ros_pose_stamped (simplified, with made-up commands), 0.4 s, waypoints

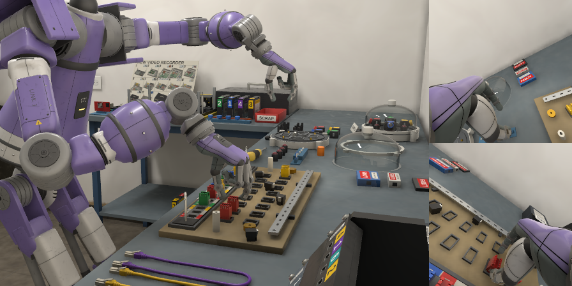R 506 -126 57, 6 0 -100, 100 -1 6, 19, tips 15 23 124, 15 70 126, 6 43 74, -10 40 66. L 516 319 219, 0 0 -100, -97 -25 0, 19, tips 15 -23 125, 15 -70 125, 6 -43 74, -10 -40 66. Base. Camera 797 -1075 384, -32 92 -21, 94 33 0
right_pose: {position: {x: 0.5055, y: -0.1260, z: 0.0567}, orientation: {x: 0.709, y: 0.704, z: 0.022, w: 0.020}}
right_gripper: {position: 0.0193}
right_thumb: {thumb_x: 0.0145, thumb_y: 0.0227, thumb_z: 0.1243}
right_index: {index_x: 0.0154, index_y: 0.0704, index_z: 0.1256}
right_middle: {middle_x: 0.0063, middle_y: 0.0434, middle_z: 0.0742}
right_ring: {ring_x: -0.0100, ring_y: 0.0404, ring_z: 0.0655}
left_pose: {position: {x: 0.5161, y: 0.3193, z: 0.2192}, orientation: {x: -0.791, y: 0.612, z: -0.003, w: 0.000}}
left_gripper: {position: 0.0192}
left_thumb: {thumb_x: 0.0149, thumb_y: -0.0226, thumb_z: 0.1246}
left_index: {index_x: 0.0155, index_y: -0.0705, index_z: 0.1251}
left_middle: {middle_x: 0.0065, middle_y: -0.0432, middle_z: 0.0739}
left_ring: {ring_x: -0.0098, ring_y: -0.0404, ring_z: 0.0656}
base: {forward: 0.0000, left: 0.0000, turn_left: 0.000}

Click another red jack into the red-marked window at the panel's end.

right_pose: {position: {x: 0.5055, y: -0.1260, z: 0.0487}, orientation: {x: 0.709, y: 0.704, z: 0.022, w: 0.020}}
right_gripper: {position: 0.0107}
right_thumb: {thumb_x: 0.0151, thumb_y: 0.0279, thumb_z: 0.1243}
right_index: {index_x: 0.0150, index_y: 0.0635, index_z: 0.1256}
right_middle: {middle_x: 0.0063, middle_y: 0.0433, middle_z: 0.0736}
right_ring: {ring_x: -0.0100, ring_y: 0.0410, ring_z: 0.0649}
left_pose: {position: {x: 0.5158, y: 0.3188, z: 0.2196}, orientation: {x: -0.791, y: 0.612, z: -0.003, w: 0.000}}
left_gripper: {position: 0.0191}
left_thumb: {thumb_x: 0.0151, thumb_y: -0.0229, thumb_z: 0.1242}
left_index: {index_x: 0.0154, index_y: -0.0703, index_z: 0.1250}
left_middle: {middle_x: 0.0064, middle_y: -0.0439, middle_z: 0.0734}
left_ring: {ring_x: -0.0099, ring_y: -0.0411, ring_z: 0.0649}
base: {forward: -0.0005, left: 0.0000, turn_left: 0.000}
